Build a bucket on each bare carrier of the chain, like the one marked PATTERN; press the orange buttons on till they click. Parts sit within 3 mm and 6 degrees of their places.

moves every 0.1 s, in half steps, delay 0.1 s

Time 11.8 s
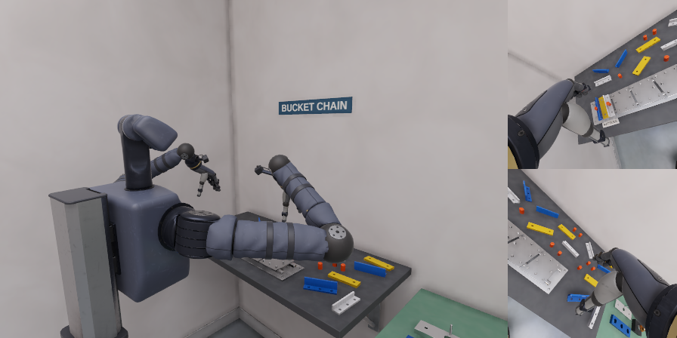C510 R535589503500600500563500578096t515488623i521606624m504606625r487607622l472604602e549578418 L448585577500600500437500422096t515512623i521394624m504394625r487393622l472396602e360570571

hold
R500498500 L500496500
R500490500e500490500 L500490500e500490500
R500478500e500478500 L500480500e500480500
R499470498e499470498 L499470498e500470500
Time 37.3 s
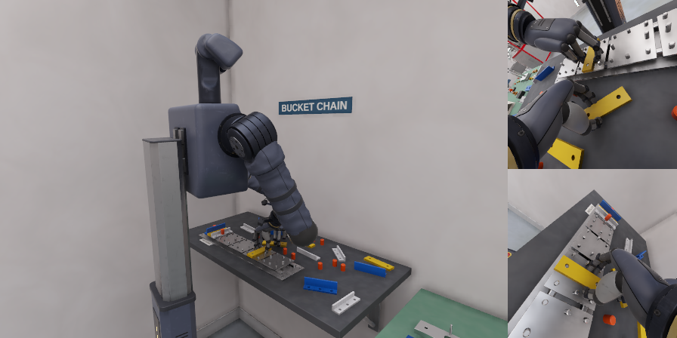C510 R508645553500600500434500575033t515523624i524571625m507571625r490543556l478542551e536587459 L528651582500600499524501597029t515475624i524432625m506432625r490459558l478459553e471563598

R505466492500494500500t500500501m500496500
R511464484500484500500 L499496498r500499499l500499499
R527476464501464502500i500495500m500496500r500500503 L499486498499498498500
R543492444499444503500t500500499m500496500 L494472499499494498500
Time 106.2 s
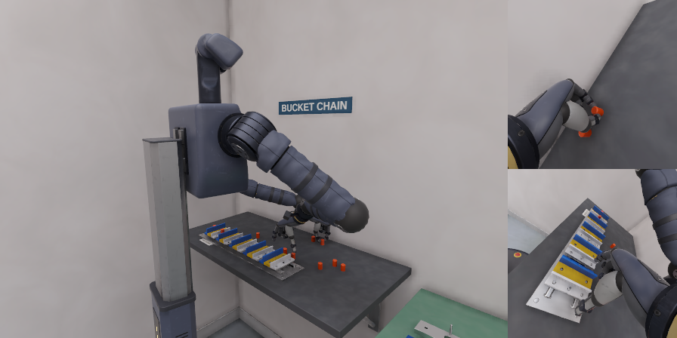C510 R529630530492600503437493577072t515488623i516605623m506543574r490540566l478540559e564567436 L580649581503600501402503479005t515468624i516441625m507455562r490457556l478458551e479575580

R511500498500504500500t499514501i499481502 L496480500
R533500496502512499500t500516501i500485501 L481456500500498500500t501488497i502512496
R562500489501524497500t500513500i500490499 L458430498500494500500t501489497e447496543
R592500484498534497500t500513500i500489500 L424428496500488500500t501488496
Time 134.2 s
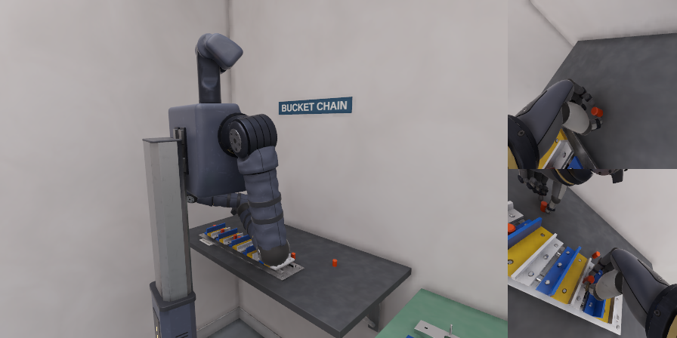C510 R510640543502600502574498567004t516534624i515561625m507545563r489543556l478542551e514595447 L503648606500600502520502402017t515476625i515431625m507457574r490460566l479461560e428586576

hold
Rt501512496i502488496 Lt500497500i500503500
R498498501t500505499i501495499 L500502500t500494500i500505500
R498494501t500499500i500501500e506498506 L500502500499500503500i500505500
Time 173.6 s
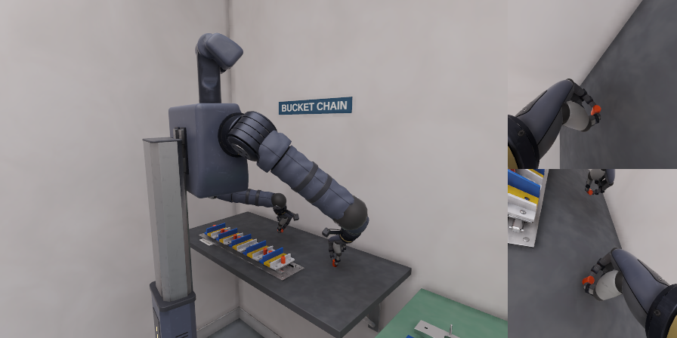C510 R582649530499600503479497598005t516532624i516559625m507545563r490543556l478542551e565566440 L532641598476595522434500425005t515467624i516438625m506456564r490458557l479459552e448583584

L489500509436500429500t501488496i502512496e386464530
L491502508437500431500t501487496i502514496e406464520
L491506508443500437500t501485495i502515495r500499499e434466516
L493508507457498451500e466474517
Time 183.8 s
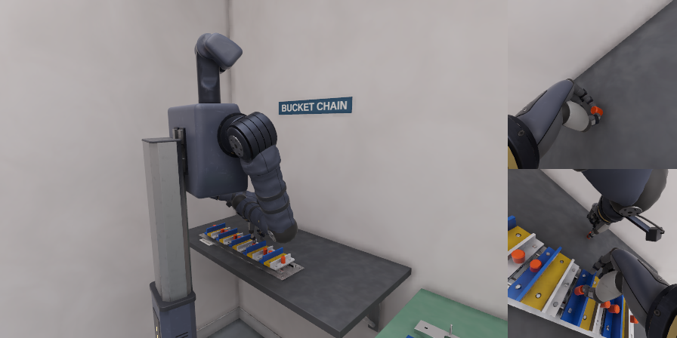C510 R503637559500600502575498567016t516526625i515570626m506543574r490540566l478539559e523589470 L533648598502600502426503433005t515467624i516439625m507455562r490457556l478458551e435580587

R500484500
R507464488501498497500t500501500 L499494498
R519442474502496499500t501508499e534494483 L498484497
R535440454500492500500t501509499e552494462 L488462489
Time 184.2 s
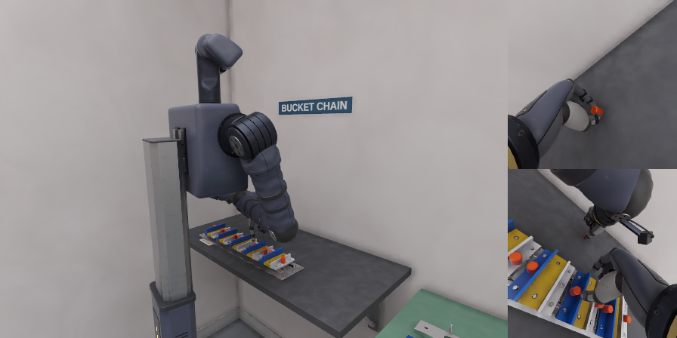C510 R505631558502600501574498567026t514516626i515570626m506543574r490540566l478539559e524588470 L533648599502600502426503433005t515467624i516439625m507455562r490457556l478458551e435580588

R553456431498490501500t500507499e563494436 L474436474
R566474413498488501500t500503499e571490410 L452432455
R572484404500486500500e574480393 L428448432
R573490399498484501500e572470383 L411468417
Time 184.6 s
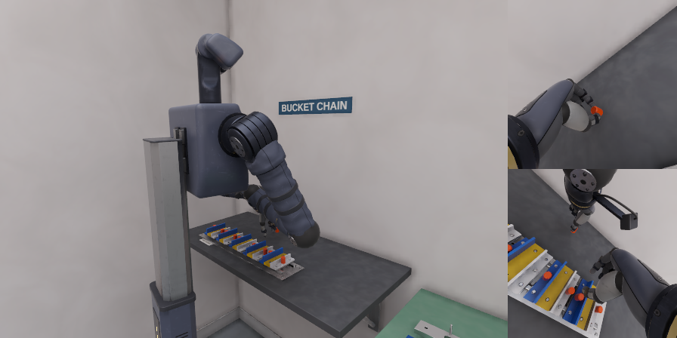C510 R517622542501600501568498573017t515524625i515570626m506543574r490540566l478539559e537587456 L525635591502600502426503433005t515467624i516439625m507455562r490457556l478458551e428577590

R575490398498484501500e567458379 L403486410
R572488404498486501500e558446382 L403500410
R567486415498488501500e546440393 L407504414
R552488433498490501500e533446415 L424504430
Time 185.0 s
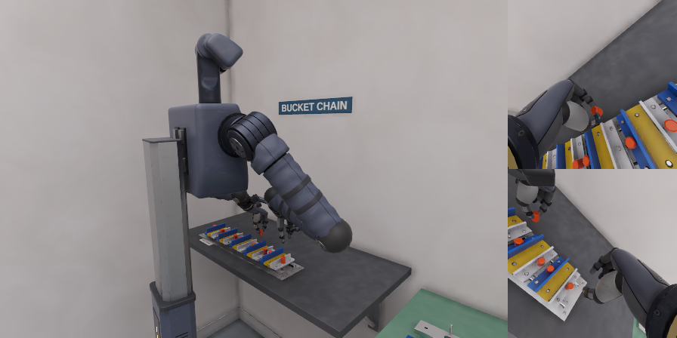C510 R533619521500600501559499581017t515524624i515570626m506543574r490540566l478539559e552578430 L504632572503600502426503433005t515467624i516439625m507455562r490457556l478458551e412574586

R533492455498494501500 L447506451498502501500
R518496477500496500500 L470512472
L486522490
L496522498
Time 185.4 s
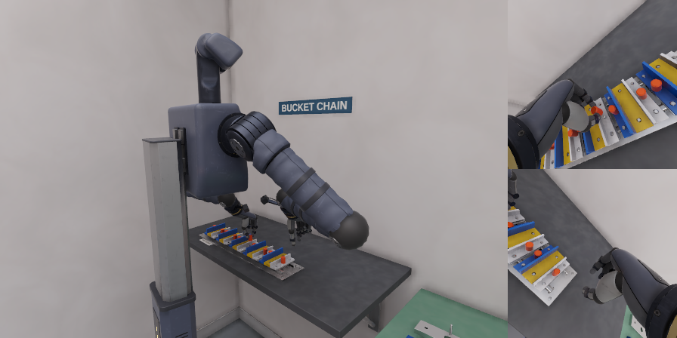C510 R540617512500600501555499583017t515524624i515570626m506543574r490540566l478539559e557569416 L494634562502600501425503434005t515467624i516439625m507455562r490457556l478458551e403572582

L500514500
L500508500
hold
hold
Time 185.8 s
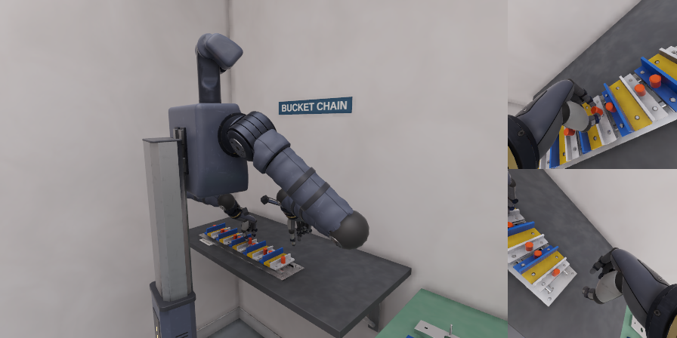C510 R540618512500600501555499583017t515524624i515570626m506543574r490540566l478539559e557569416 L494637562502600501425502434005t515467624i516439625m507455562r490457556l478458551e403572581

hold
L501500502
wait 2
L499498498
hold
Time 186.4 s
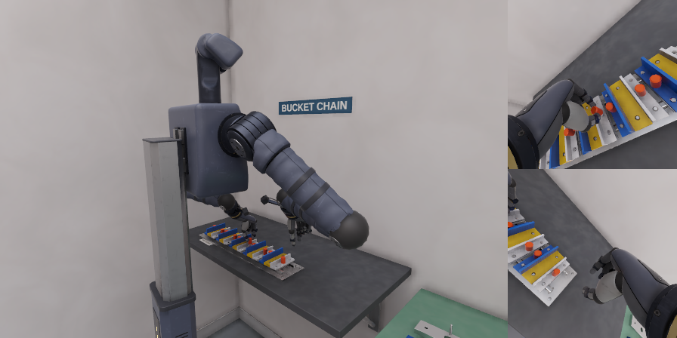C510 R540618512500600501555499583017t515524624i515570626m506543574r490540566l478539559e557569416 L494637562502600501425502434005t515467624i516439625m507455562r490457556l478458551e403572581

hold
hold
L499502498
L499502498501498502500
L497504499
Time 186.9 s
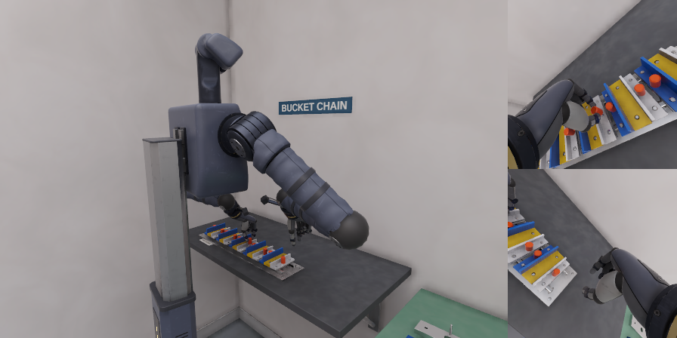C510 R540618512500600501555499583017t515524624i515570626m506543574r490540566l478539559e557569416 L494637562502600501425502433005t515467624i516439625m507455562r490457556l478458551e403572581

L497504499
L497508499
L500512500e504500502
L500512500e504502502
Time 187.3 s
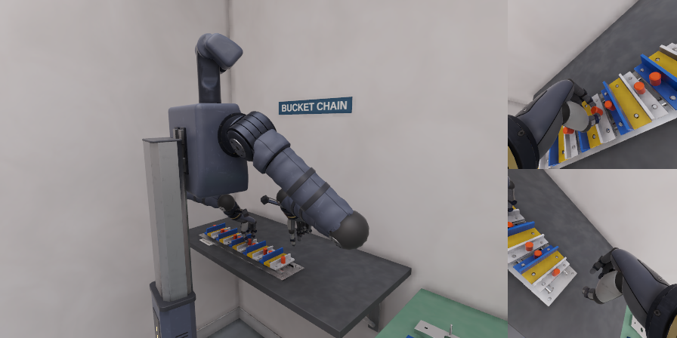C510 R540618512500600501555499583017t515524624i515570626m506543574r490540566l478539559e557569416 L493638562501600502426502433005t515467624i516439625m507455562r490457556l478458551e403573580

L500510500e502502499
L499508498
hold
hold
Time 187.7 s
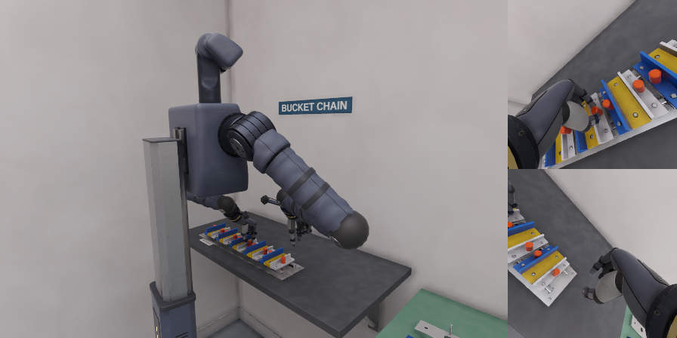C510 R540618512500600501555499583017t515524624i515570626m506543574r490540566l478539559e557569416 L493640562501600502426502433005t515467624i516439625m507455562r490457556l478458551e403573580

L500500500
Lt502487496i502514495
hold
hold
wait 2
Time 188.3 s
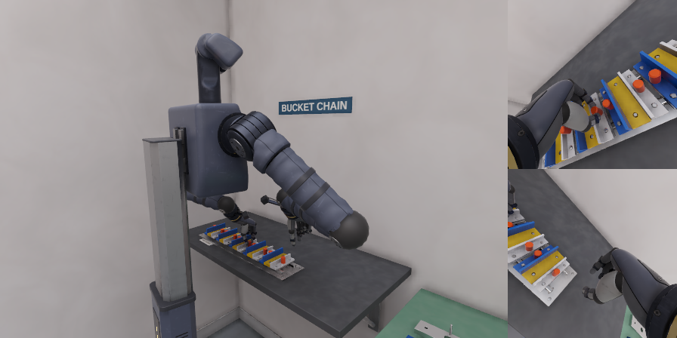C510 R540618512500600501555499583017t515524624i515570626m506543574r490540566l478539559e557569416 L493640562501600502426502433005t515467624i516439625m507455562r490457556l478458551e403573580

L499500498
hold
hold
Lt502490497i502510497
L501498497t500497499i500503499
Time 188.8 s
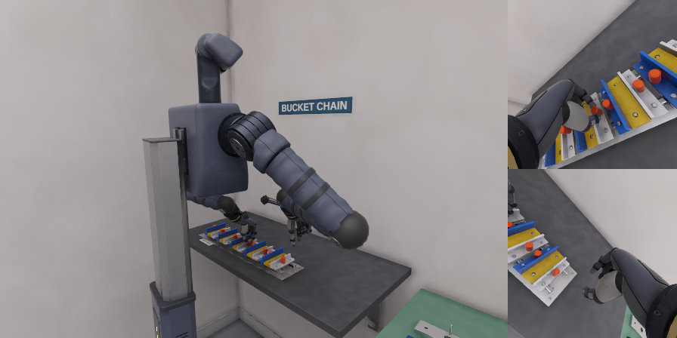C510 R540618512500600501555499583017t515524624i515570626m506543574r490540566l478539559e557569416 L493640562501600502426502433005t515467624i516439625m507455562r490457556l478458551e403573580

L501494497t500501500i500499500
L500490500t500502500i500498500
L501486502t500503500i500497500
L502484503t500504500i500496500
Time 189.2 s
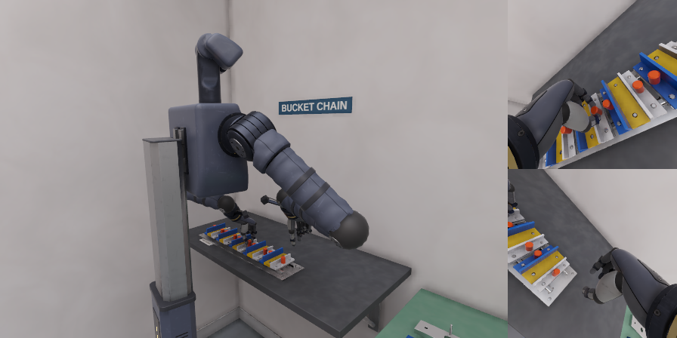C510 R540618512500600501555499583017t515524624i515570626m506543574r490540566l478539559e557569416 L493639562501600502426502433007t515468624i515437625m507455562r490457556l478458551e403573580

L508484509t500506500i500495500m500501505r500502504l500501504
L514486517m500501506l500501503
L516492521m499499507r500502507l501502506
L517498520m499500506l500501502
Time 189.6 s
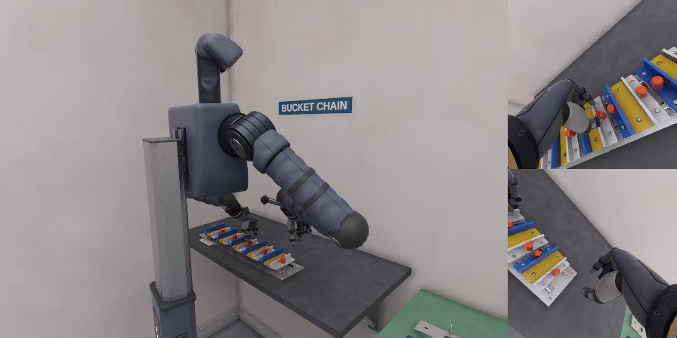C510 R540618512500600501555499583017t515524624i515570626m506543574r490540566l478539559e557569416 L495636564501600502426502433015t515474624i515432625m507456566r490458559l478459553e404572582

L511502514m500500502r500500502l500500502
L506504506t500501500m500500502r500500502l500500502
L501504502m500500502r500500502
Lt500501501
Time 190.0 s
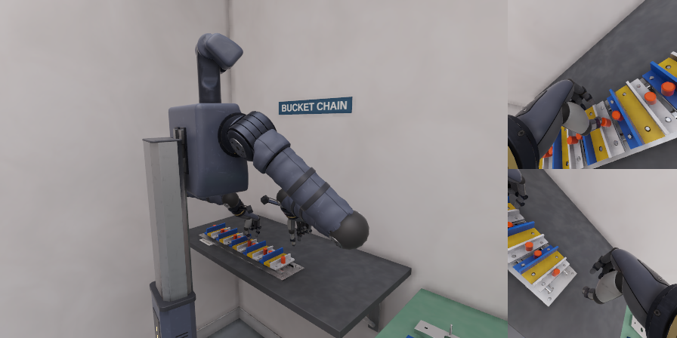C510 R540618512500600501555499583017t515524624i515570626m506543574r490540566l478539559e557569416 L497636567501600502426502433016t515475624i516431625m506456571r490459563l478460556e405573583

Lm500500502r500500502l501500502
Lm500500502
L500502500r500501501
L498508501501500497500l500501501
L496518500
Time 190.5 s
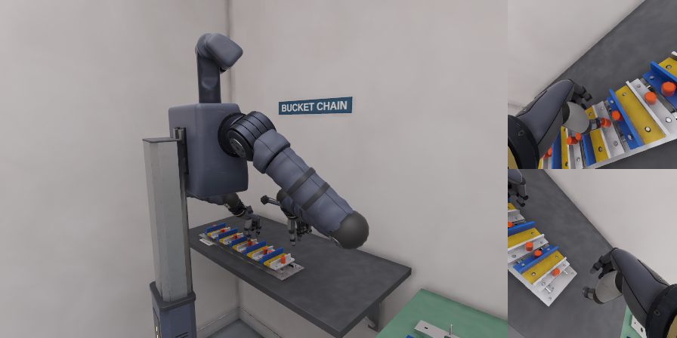C510 R540618512500600501555499583017t515524624i515570626m506543574r490540566l478539559e557569416 L497636567501600502426502433017t515476625i516431625m506456574r490459566l479460559e406573583

L494526502
L493534504t500501500
hold
L494532506
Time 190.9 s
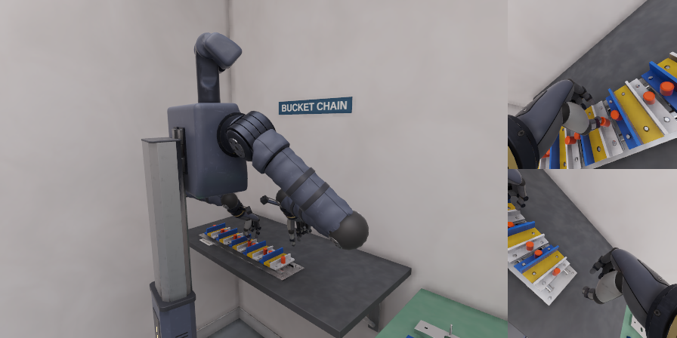C510 R539617512500600501555499583017t515524624i515570626m506543574r490540566l478539559e557569416 L497637566503600501426503433015t514474624i516431625m506456574r490460566l478461560e405572583

Lt501504502
hold
L497528507t501504502
L500512504t501505502
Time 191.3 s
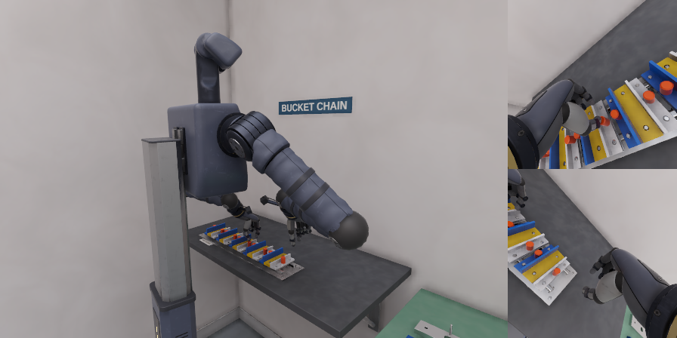C510 R539618512500600501555499583017t515524624i515570626m506543574r490540566l478539559e557569416 L497637566503600500426502433015t515473623i516431625m506456574r490460566l478461560e405572583

L504498502e506502501
L506490501t500505502e505500504
L503486501
L499474498t500499500
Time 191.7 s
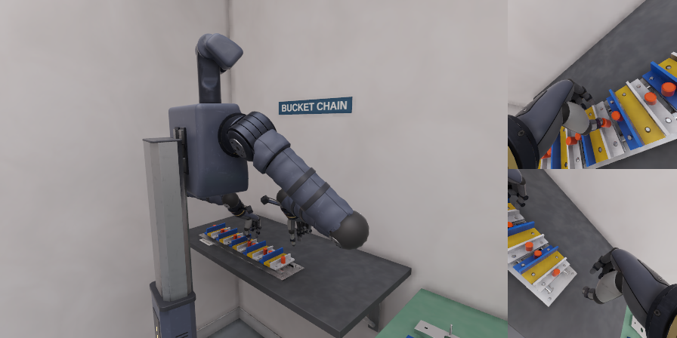C510 R540618512500600501556499583017t515524624i515570626m506543574r490540566l478539559e557569416 L497636567502600501426502433018t515477625i516431625m506456574r490460566l478461560e406572584

L497462499t500502499i500496500
L496456505t500505499i500492500
L492454514
L476456541
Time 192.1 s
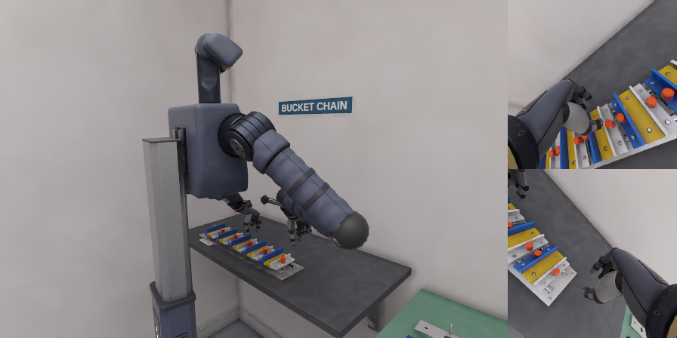C510 R540617512500600501555499583017t515524624i515570626m506543574r490540566l478539559e557569416 L497628567503600502426503433023t515480625i516428625m506456574r490460566l478461560e405570585

L459456566
L457456570
L464460559
L479472535
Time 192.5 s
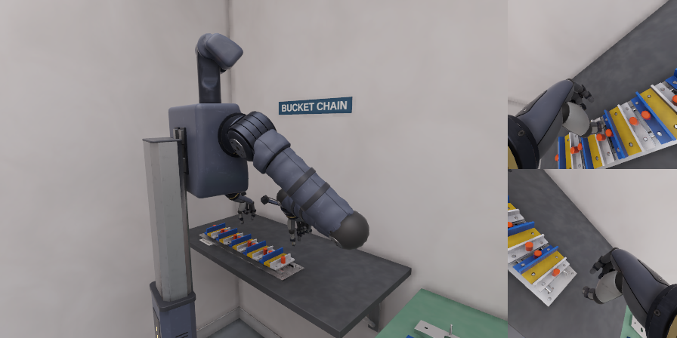C510 R540618512500600501555499583017t515524624i515570626m506543574r490540566l478539559e557569416 L491620577503600502426503433029t515483624i516423625m506456574r490460566l478461560e399553597

L494484513
L499492503
hold
hold
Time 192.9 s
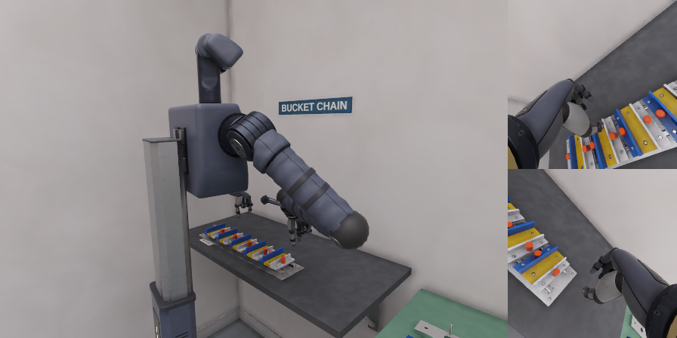C510 R540618512500600501556499583017t515524624i515570626m506543574r490540566l478539559e557569416 L487614584503600502426503433029t515483624i515423625m506456574r490460566l478461560e398542602

R500500500
hold
hold
hold
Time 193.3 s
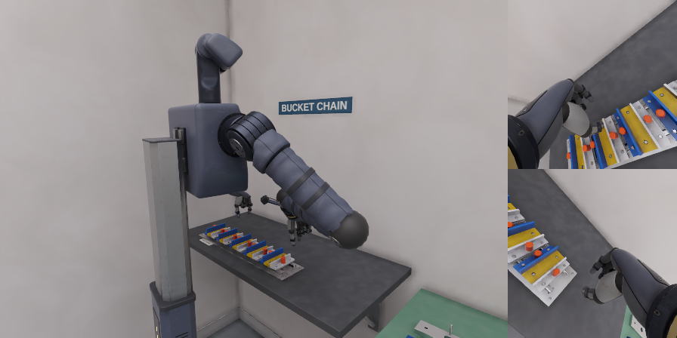C510 R540618512500600501555499583017t515524624i515570626m506543574r490540566l478539559e557569416 L487614584503600502426503433029t515483624i515423625m506456574r490460566l478461560e398542602

hold
hold
hold
hold
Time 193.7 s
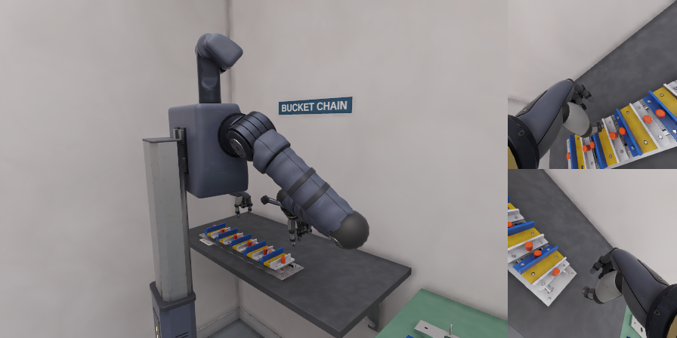C510 R540618512500600501555499583017t515524624i515570626m506543574r490540566l478539559e557569416 L487614584502600502426503433029t515483624i515423625m506456574r490460566l478461560e398543602

hold
hold
hold
hold
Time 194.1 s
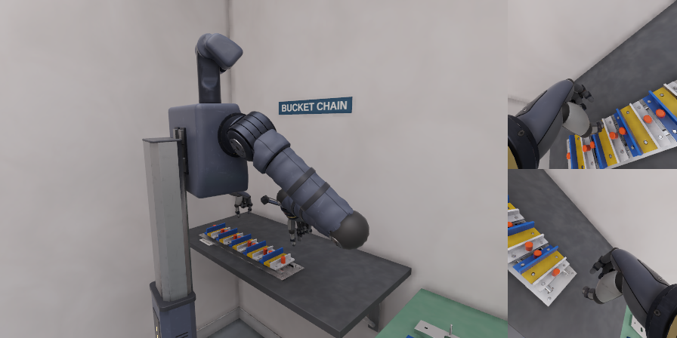C510 R540618512500600501555499583017t515524624i515570626m506543574r490540566l478539559e557569416 L487614584503600502426503433029t515483624i515423625m506456574r490460566l478461560e398543602

done
